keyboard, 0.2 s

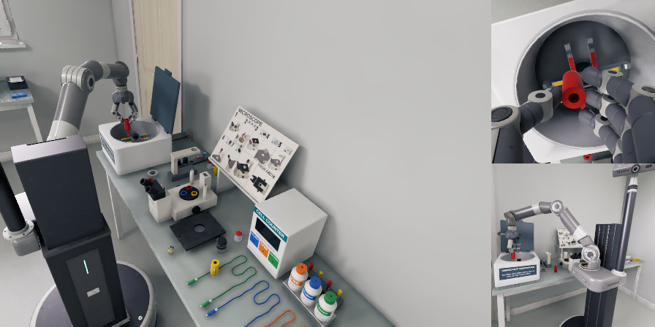R -597 820 1557, 4 100 1, 94 -4 35, 27, tips 0 -25 176, 30 19 178, 0 25 179, -30 20 177. Base. Camera 1844, 7 56 83, 99 -12 0

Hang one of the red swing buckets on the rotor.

> a1 w15 x15 thumb 0 1 0 index 0 -2 0 middle 0 -1 0 ring 0 -2 0
